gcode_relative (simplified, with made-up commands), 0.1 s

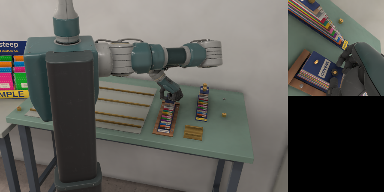R 329 -467 56, 5 -3 -100, -45 -89 1, 15, tips 17 26 107, 18 68 108, 6 44 74, -10 41 65, -22 40 58. Base. Camera -854 7 768, 84 -24 -48, -25 -97 4

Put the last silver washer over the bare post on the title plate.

G91 G1 X0.1 Y-0.1 Z7.0 A0.0 B0.0 C0.0 S15.1
